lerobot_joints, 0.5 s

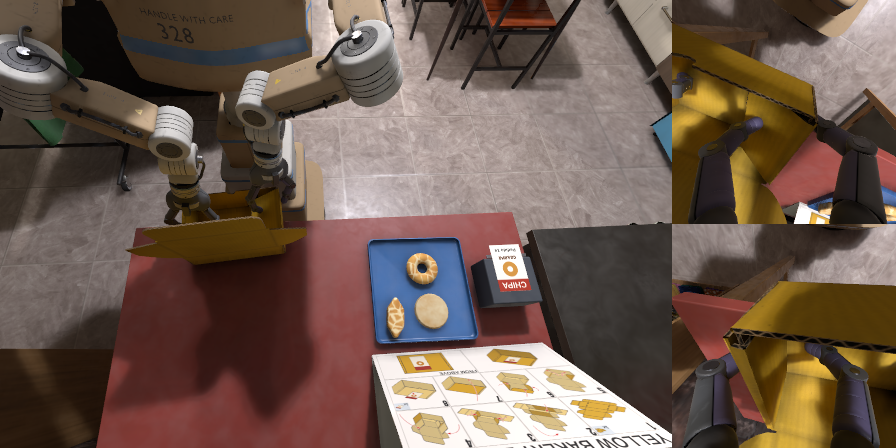R joints 93 -8 -122 86 -70 -12 91, 410 -101 25, 30 -17 -94, -4 98 -19, 47, tips 0 -31 146, 0 32 146. L joints 99 8 -116 113 -62 -18 132, 358 97 63, 26 -8 -96, -47 86 -20, 52, tips 0 36 146, 0 -33 146. Torso joints 567. Base. Camera 713 211 800, -37 6 -93, 5 100 5
{"right_j1.pos": 92.9, "right_j2.pos": -7.5, "right_j3.pos": -121.7, "right_j4.pos": 86.2, "right_j5.pos": -69.5, "right_j6.pos": -12.3, "right_j7.pos": 90.9, "right_grip.pos": 37, "right_thumb_x.pos": 0.0, "right_thumb_y.pos": -30.9, "right_thumb_z.pos": 146.3, "right_index_x.pos": 0.0, "right_index_y.pos": 32.2, "right_index_z.pos": 146.3, "left_j1.pos": 98.8, "left_j2.pos": 8.1, "left_j3.pos": -116.4, "left_j4.pos": 113.4, "left_j5.pos": -62.4, "left_j6.pos": -18.0, "left_j7.pos": 132.2, "left_grip.pos": 41, "left_thumb_x.pos": 0.0, "left_thumb_y.pos": 35.7, "left_thumb_z.pos": 145.7, "left_index_x.pos": 0.0, "left_index_y.pos": -32.6, "left_index_z.pos": 145.9, "t1.pos": 567.0, "forward.pos": 0.0, "left.pos": 0.0, "turn_left.pos": 0.0}

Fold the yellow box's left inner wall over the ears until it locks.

{"right_j1.pos": 91.9, "right_j2.pos": -8.6, "right_j3.pos": -122.5, "right_j4.pos": 84.5, "right_j5.pos": -69.2, "right_j6.pos": -12.2, "right_j7.pos": 90.5, "right_grip.pos": 57, "right_thumb_x.pos": 0.0, "right_thumb_y.pos": -30.7, "right_thumb_z.pos": 146.2, "right_index_x.pos": 0.0, "right_index_y.pos": 57.1, "right_index_z.pos": 148.6, "left_j1.pos": 96.9, "left_j2.pos": 8.4, "left_j3.pos": -121.2, "left_j4.pos": 111.7, "left_j5.pos": -56.0, "left_j6.pos": -23.2, "left_j7.pos": 113.7, "left_grip.pos": 46, "left_thumb_x.pos": 0.0, "left_thumb_y.pos": 35.4, "left_thumb_z.pos": 145.5, "left_index_x.pos": 0.0, "left_index_y.pos": -38.7, "left_index_z.pos": 146.3, "t1.pos": 567.9, "forward.pos": 0.0, "left.pos": 0.0, "turn_left.pos": 0.0}
